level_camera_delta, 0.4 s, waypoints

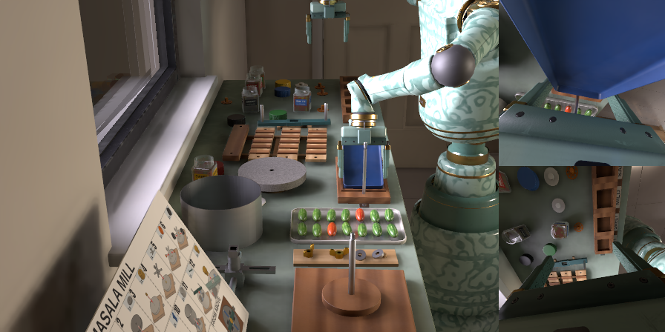R 241 524 2242, 0 100 -1, 100 0 3, 110. L 265 723 1588, -3 94 -33, 100 0 -10, 100. Base. Camera 774, -2 40 92, 100 4 0

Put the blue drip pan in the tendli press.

R500500500 L500506503512500499495
